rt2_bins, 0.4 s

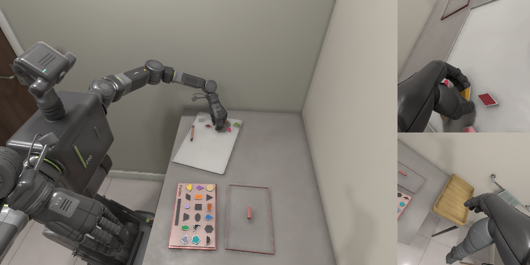R 312 -339 498, 0 0 -100, 100 0 0, 96, tips 15 -12 123, 21 106 124, 4 106 125, -13 107 122, -28 104 102. L 439 521 19, 0 0 -100, -63 78 0, 25, tips 15 -23 124, 24 -63 125, 6 -63 125, -10 -40 63, -21 -39 57. Base. Camera 590 -538 1019, -17 70 -70, 98 19 -4

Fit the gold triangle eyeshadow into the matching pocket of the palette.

0 128 128 128 128 128 128 0 128 128 128 128 128 128 128 128 128 128 128 128 128 128 128 128 127 139 128 128 128 229 128 128 128 128 128 128 128 128 128 128 127 127 128 127 126 128 128 128
